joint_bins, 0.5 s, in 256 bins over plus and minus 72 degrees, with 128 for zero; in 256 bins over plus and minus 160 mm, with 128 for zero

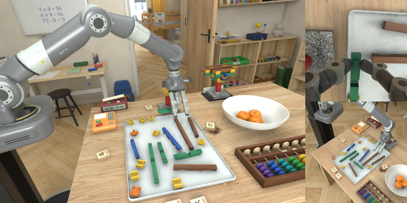R joints 4 56 10 69 -31 67 96, 746 0 75, -1 -5 -100, -28 -96 5, 10, tips 0 -18 175, 30 110 169, 0 15 178, -30 110 169. Torso joints 713. Base. Camera 276 -743 552, 37 81 -45, 89 -44 -7

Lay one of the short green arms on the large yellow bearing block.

130 119 137 125 119 143 77 0 128 128 128 128 130 127 128 128 128 128 123 131 128 128 128 128
